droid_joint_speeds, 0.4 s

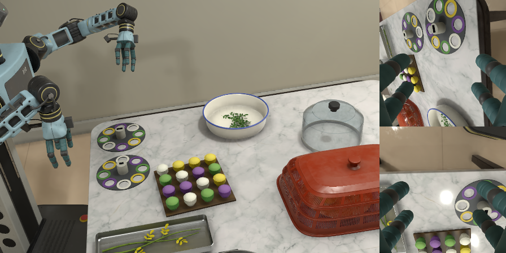R joints 111 80 -85 122 108 -110 -58, 358 -319 974, -1 1 -100, -22 97 2, 70, tips 19 -43 129, 19 43 129, -19 43 129, -19 -43 129. L joints 48 74 -30 103 125 -91 -60, 429 261 965, 0 -71 -71, 0 71 -71, 69, tips 19 43 131, 19 -43 131, -19 -43 131, -19 43 131. Torso joints 567. Base. Camera 899 -1360 1786, -12 82 -57, 99 9 -9

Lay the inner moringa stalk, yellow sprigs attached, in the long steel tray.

done
